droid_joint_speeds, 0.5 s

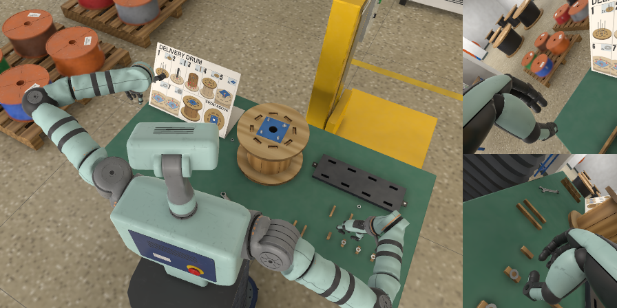R joints -14 65 6 94 -106 95 62, 275 -459 59, 0 0 -100, 18 98 0, 10, tips 14 23 91, 14 56 92, 5 36 63. L joints 100 93 -86 125 122 -128 161, 398 375 349, 0 0 -100, -41 -91 0, 27, tips 13 -20 104, 18 -59 105, 3 -59 105. Torso joints 346. Base. Camera -332 -259 1289, 54 21 -82, 34 -94 -1

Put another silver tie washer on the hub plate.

[0.01, -0.05, -0.07, -0.10, -0.01, -0.05, -0.09, 0.87, 0.000, 0.000, 0.000, 0.000, 0.000, 0.000, 0.000, 0.000, 0.000, 0.00, 0.00, 0.00, 0.00, 0.00, 0.00, 0.00, 0.67, 0.000, 0.000, 0.000, 0.000, 0.000, 0.000, 0.000, 0.000, 0.000, 0.000, 0.000, 0.000, 0.000]
